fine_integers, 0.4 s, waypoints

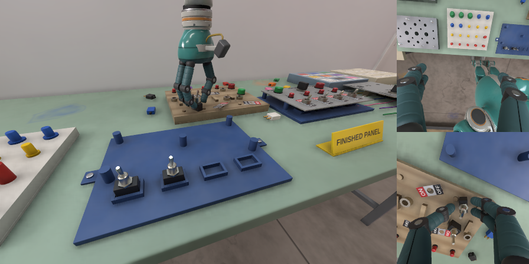R 531 -133 51, 1 0 -100, -43 90 -1, 28, tips 0 -23 145, 12 22 147, -12 22 147. L 306 315 391, 0 0 -100, 0 -100 0, 126, tips 0 75 145, 12 -74 147, -12 -74 147. Base. Head -18 33. Camera 193 -27 180, 80 -26 -55, -30 -95 0
53088,-13263,5062,-6970,30569,-100,2792,0,-2316,14536,1151,2178,14681,-1151,2194,14684,30606,31492,39125,-31398,21,-71,12610,0,7514,14544,1151,-7407,14654,-1152,-7407,14654,0,0,0,-3093,5767

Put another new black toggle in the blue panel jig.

53091,-13252,4601,-6974,30556,-98,2766,0,-2295,14608,1152,2146,14673,-1152,2155,14674,30611,31494,39097,-31402,17,-59,12610,0,7514,14544,1152,-7407,14654,-1151,-7407,14654,12,4,1,-3093,5745
